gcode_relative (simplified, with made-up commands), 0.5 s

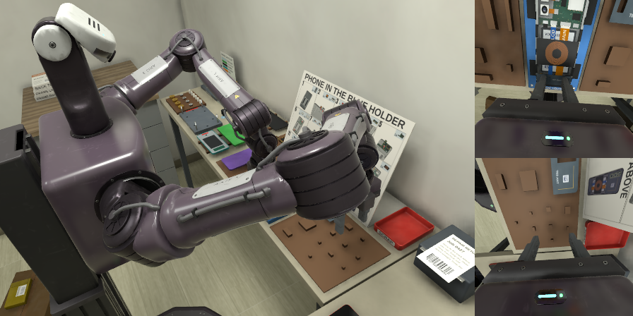R 517 -233 89, 0 -1 -100, 100 0 0, 61. L 414 -4 34, 0 0 -100, 0 -100 0, 31. Base. Camera 75 -651 723, 31 75 -58, 88 -45 -11

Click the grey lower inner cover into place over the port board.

T1 G91 G1 X6.8 Y19.8 Z-4.9
T2 G91 G1 X0.9 Y-0.3 Z9.1
